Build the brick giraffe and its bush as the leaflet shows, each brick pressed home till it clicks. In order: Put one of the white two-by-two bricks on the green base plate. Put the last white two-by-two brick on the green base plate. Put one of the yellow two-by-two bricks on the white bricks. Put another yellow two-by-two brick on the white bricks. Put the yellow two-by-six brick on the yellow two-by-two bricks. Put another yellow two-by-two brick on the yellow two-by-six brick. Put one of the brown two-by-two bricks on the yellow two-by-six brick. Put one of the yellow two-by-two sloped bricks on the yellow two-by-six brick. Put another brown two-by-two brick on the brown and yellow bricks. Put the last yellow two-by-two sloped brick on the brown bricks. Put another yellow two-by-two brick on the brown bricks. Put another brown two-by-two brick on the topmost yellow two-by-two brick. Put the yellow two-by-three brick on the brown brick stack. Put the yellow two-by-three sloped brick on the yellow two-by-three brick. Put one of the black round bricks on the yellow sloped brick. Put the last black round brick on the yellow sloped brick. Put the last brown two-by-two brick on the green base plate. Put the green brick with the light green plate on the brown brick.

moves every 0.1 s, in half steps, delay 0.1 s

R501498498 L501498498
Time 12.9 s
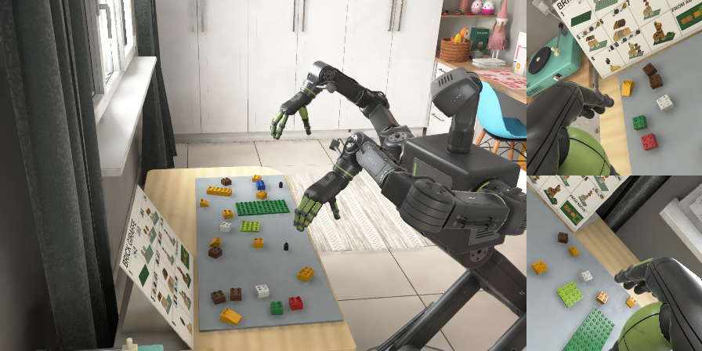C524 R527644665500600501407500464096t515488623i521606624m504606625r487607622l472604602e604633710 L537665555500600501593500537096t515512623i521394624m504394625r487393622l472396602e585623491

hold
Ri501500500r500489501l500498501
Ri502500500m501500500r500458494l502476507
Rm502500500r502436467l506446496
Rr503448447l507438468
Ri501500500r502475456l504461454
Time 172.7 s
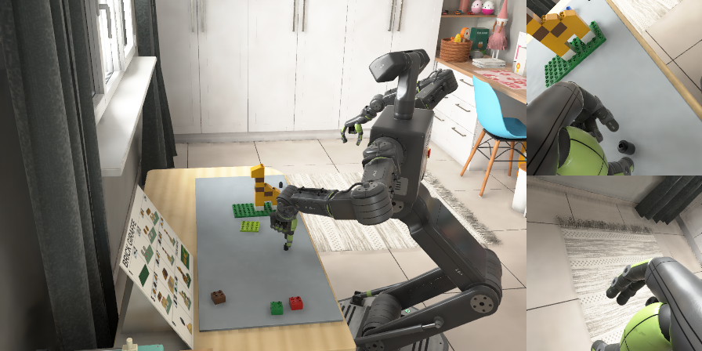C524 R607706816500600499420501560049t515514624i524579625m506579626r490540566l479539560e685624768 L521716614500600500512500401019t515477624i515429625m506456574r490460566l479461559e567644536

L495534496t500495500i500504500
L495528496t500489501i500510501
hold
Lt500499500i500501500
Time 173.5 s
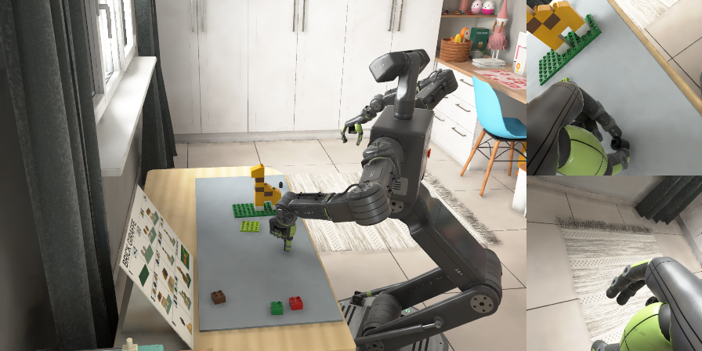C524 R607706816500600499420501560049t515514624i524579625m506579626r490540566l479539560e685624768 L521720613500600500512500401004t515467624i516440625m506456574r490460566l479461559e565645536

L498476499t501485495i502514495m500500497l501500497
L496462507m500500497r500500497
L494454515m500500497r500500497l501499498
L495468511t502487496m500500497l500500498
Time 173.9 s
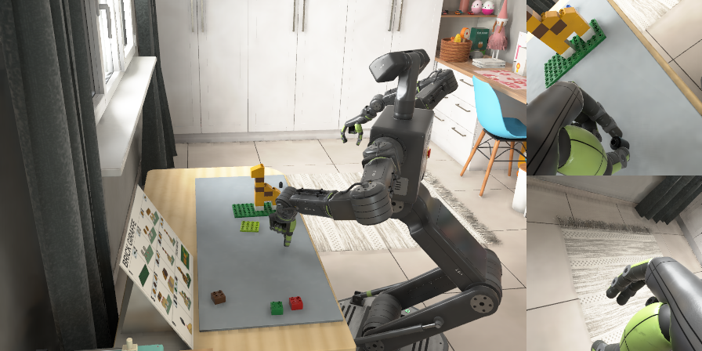C524 R607706816500600499420501560049t515514624i524579625m506579626r490540566l479539560e685624768 L520714614499600500512500401003t515466624i516441625m506456570r490460562l479461556e566644536

Lm500500497r500500497l500500498
Lm500500497r500500497l500500498
hold
Lm500500497r500499498l500499498
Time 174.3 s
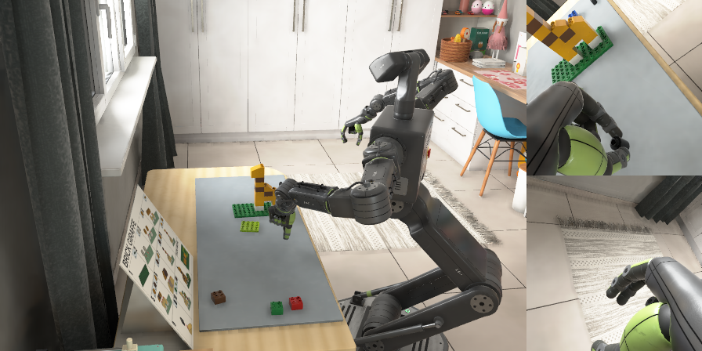C524 R607706816500600499420501560049t515514624i524579625m506579626r490540566l479539560e685624768 L520711615500600500512500401003t515466624i516441625m507456567r490460559l479460553e566644536

hold
L500500500
Lm500499498r499499499l500499499
hold
hold
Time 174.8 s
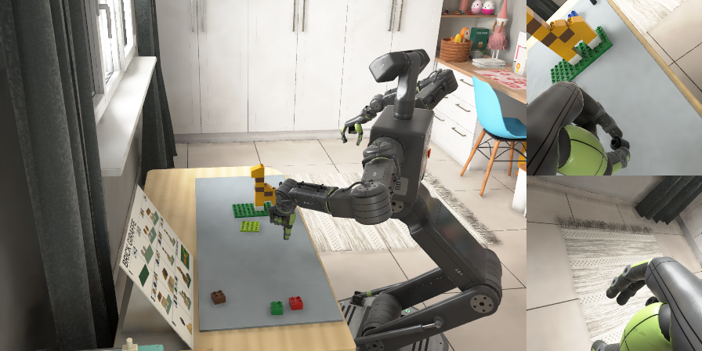C524 R607706816500600499420501560049t515514624i524579625m506579626r490540566l479539560e685624768 L520711615500600500512500401003t515466624i516441625m507455563r490458557l478459551e566644536

L495484509501496498500r500499499
L492462521501490498500
L484442539502482501500
L482432555502474501500
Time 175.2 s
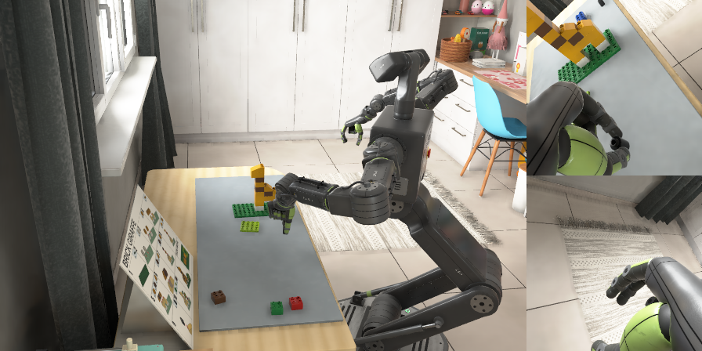C524 R607706816500600499420501560049t515514624i524579625m506579626r490540566l479539560e685624768 L519704620500600501520501402003t515466624i516441625m507455563r490458556l478459551e565645536

L478428567502470501500
L477430570502470501500
L477432572502470501500e427506537
Re500494500 L476436574502468501500e417496546
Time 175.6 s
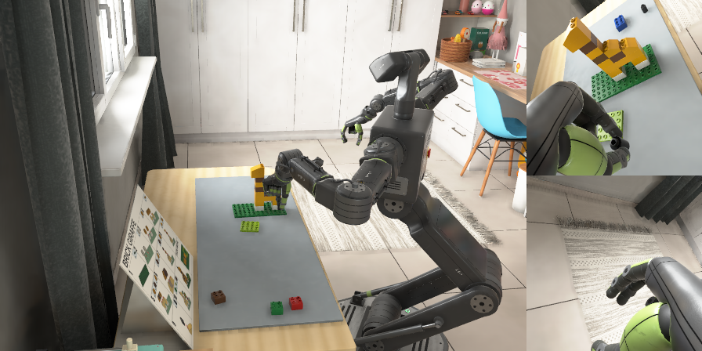C524 R607706816500600499420501560049t515514624i524579625m506579626r490540566l479539560e685624768 L515689635499600502541502409003t515466624i516441625m507455563r490458556l478459551e552647542

L475440578502468501500
L474442580502470501500
L474446582502470501500
L473450584501468502500
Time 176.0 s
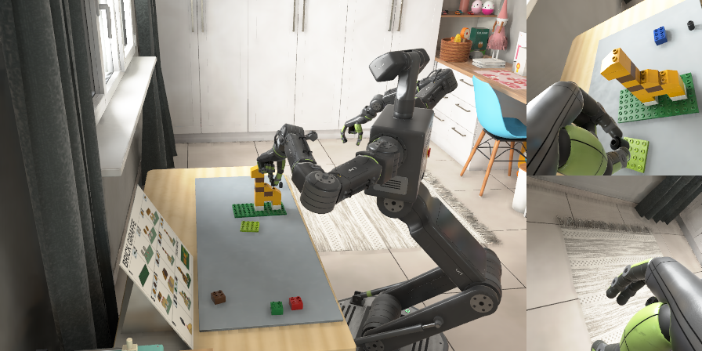C524 R607706816500600499420501560049t515514624i524579625m506579626r490540566l479539560e685624768 L509676652499600503561503420003t515466624i516441625m507455563r490458556l478459551e533644557

L474456586501468502500
L474464588501470502500
L474480588501472502500
L475498584501476502500
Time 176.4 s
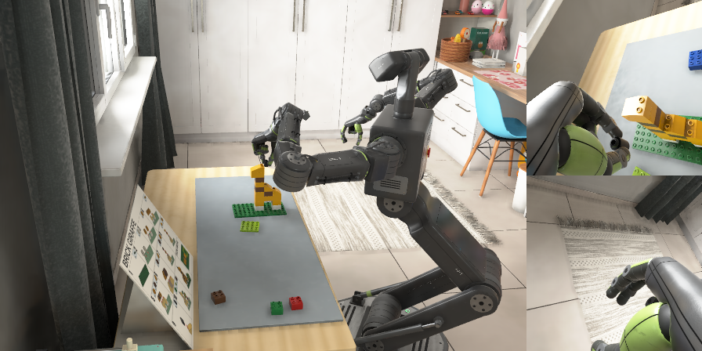C524 R606706816500600499420501560049t515514624i524579625m506579626r490540566l479539560e685624768 L504668672497600503577505436003t515466624i516441625m507455563r490458556l478459551e518639580

L482516559501486502500
L491528529e490506528
L496520507e498502508
hold
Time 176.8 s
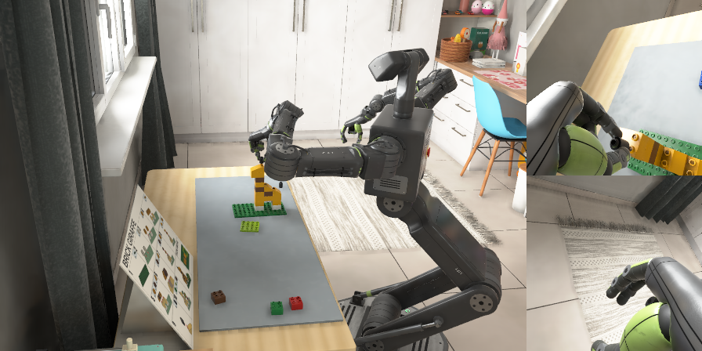C524 R606706816500600499420501560049t515514624i524579625m506579626r490540566l479539560e685624768 L501672681496600503581505441003t515466624i516441625m507455563r490458556l478459551e514639589

hold
hold
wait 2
L501498496
hold
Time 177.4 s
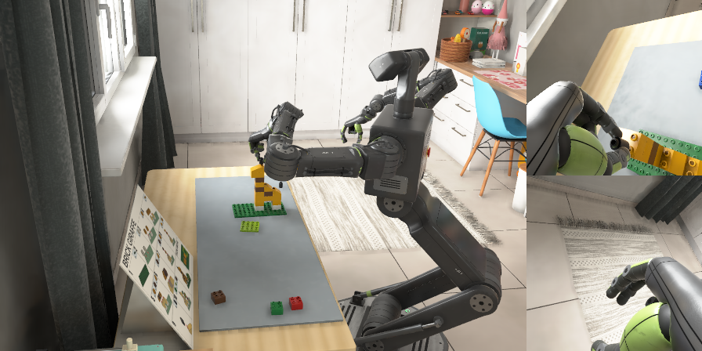C524 R606706816500600499420501560049t515514624i524579625m506579626r490540566l479539560e685624768 L501673681496600504581506441003t515466624i516441625m507455563r490458556l478459551e514639589

hold
hold
L501504498
L502510499501500498500
L502512499
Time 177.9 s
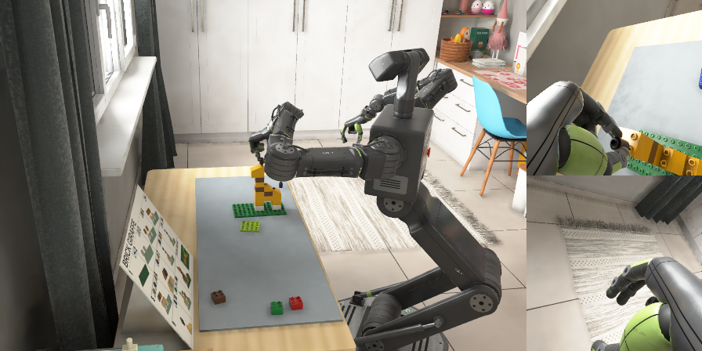C524 R606706816500600499420501560049t515514624i524579625m506579626r490540566l479539560e685624768 L501673680496600504581506441003t515466624i516441625m507455563r490458556l478459551e514639588

L501508498
L501504498
hold
L500500500
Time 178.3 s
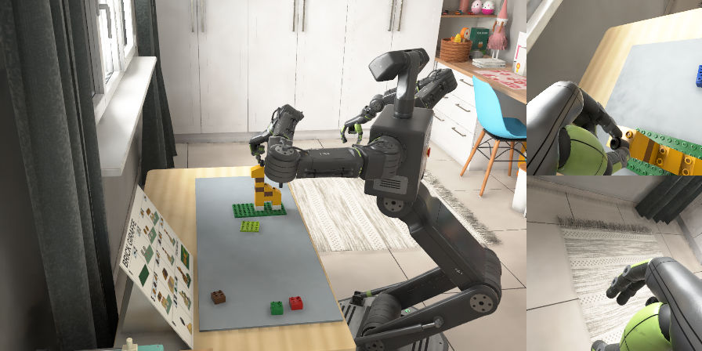C524 R606706816500600499420501560049t515514624i524579625m506579626r490540566l479539560e685624768 L502675681496600504581505441003t515466624i516441625m507455563r490458556l478459551e514640588

L498500501
L496500499
L497500495
hold
